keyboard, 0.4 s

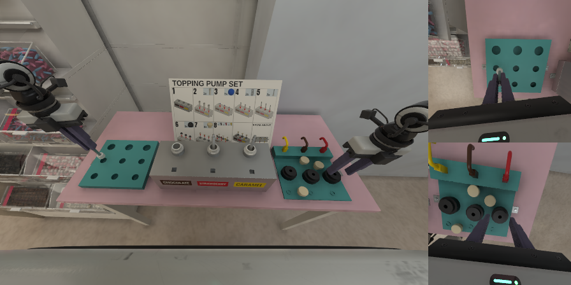R 457 471 238, 0 100 0, 100 0 -3, 56. L -447 412 305, 0 100 0, 99 0 13, 9. Base. Head 0 52. Camera 515, 0 79 61, 100 0 0

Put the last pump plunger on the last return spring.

L> d79 r43 s5 e2 x9
